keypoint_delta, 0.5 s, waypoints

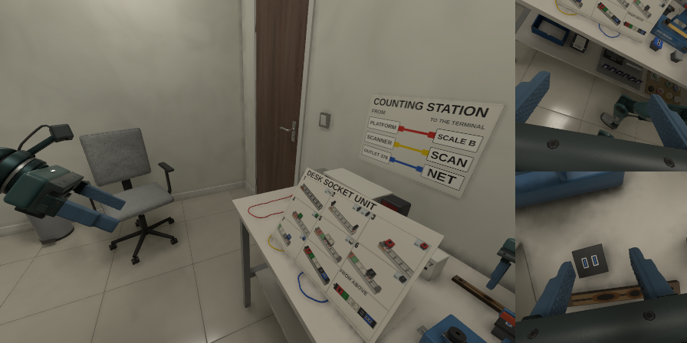R 581 451 307, -30 94 -16, -43 1 90, 62. L -263 221 311, 72 66 22, 48 -24 -84, 110. Base. Camera 564, 0 41 91, 100 0 0

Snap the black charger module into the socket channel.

R516527483509501500501501496 L500500500 B500500500
